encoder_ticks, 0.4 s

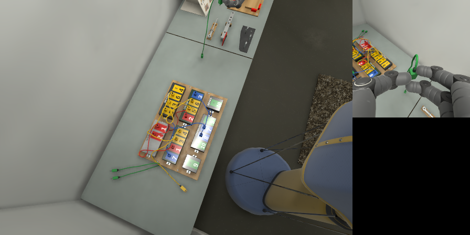R joints 73 72 -70 119 -45 -1 168, 789 -283 1300, 53 57 -63, 79 -60 12, 0, tips 0 -11 159, 15 18 164, -15 0 157. Torso joints 934. Base. Camera 444 428 2005, 23 -22 -95, -79 -61 -5
2877,2863,1252,3397,1536,2032,3960,0,0,-11,159,15,18,164,-15,0,157,934,0,0,2048

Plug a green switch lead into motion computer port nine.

2840,2938,1259,3489,1570,1962,4018,0,0,-3,153,15,3,156,-15,-2,157,934,0,0,2048
